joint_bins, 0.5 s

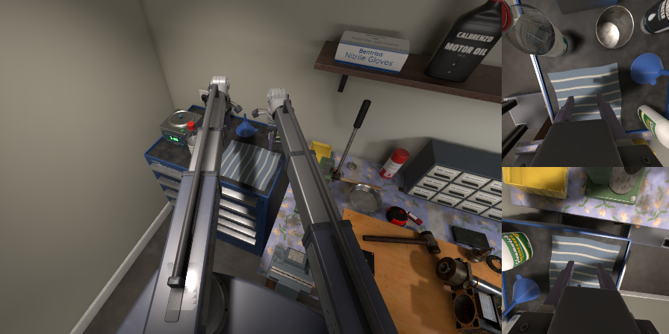R joints -30 188 188 0 -90 116, 727 214 237, 0 0 -100, -100 -6 0, 42. L joints 22 150 179 0 -90 64, 727 447 237, 0 0 -100, 100 -7 0, 42. Torso joints 787. Camera 32 31 933, 59 24 -77, 38 -92 0

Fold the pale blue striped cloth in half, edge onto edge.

126 128 128 127 128 138 134 130 129 128 127 128 135 134 128
